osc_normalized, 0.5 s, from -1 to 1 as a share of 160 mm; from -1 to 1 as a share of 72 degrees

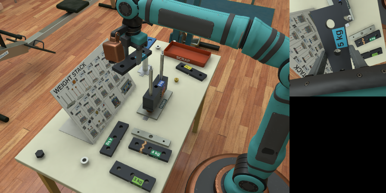R 479 406 337, 3 2 -100, -86 -52 -4, 54. Base. Camera -282 629 914, 67 -24 -71, -34 -94 0

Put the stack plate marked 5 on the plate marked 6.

[0.161, -0.570, -0.133, -0.001, 0.014, 0.140, 0.13, 0.000, 0.000, 0.000]
